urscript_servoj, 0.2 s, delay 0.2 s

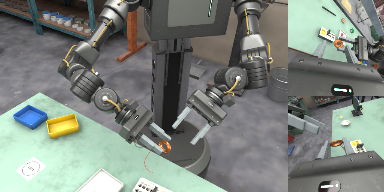R joints 42 43 -27 89 -53 -2 -126, 671 -253 142, 60 69 -41, 76 -65 -1, 42. L joints 58 -11 -33 62 -53 -37 -101, 670 -187 176, 41 -74 -53, -55 -67 50, 60. Torso joints 764. Camera 1167 -399 715, -78 14 -61, 18 98 0
servoj([0.7282, 0.7422, -0.4709, 1.5493, -0.9234, -0.0332, -2.2018]) # right
rq_move(158) # right
servoj([1.0158, -0.1892, -0.5818, 1.0782, -0.9300, -0.6470, -1.7656]) # left
rq_move(117) # left
set_torso([0.764])

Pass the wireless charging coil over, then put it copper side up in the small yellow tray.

servoj([0.5632, 0.9171, -0.3547, 1.7729, -0.9377, -0.1297, -1.9962]) # right
rq_move(172) # right
servoj([1.0499, -0.1109, -0.5154, 1.1351, -1.0746, -0.6301, -1.6829]) # left
set_torso([0.763])
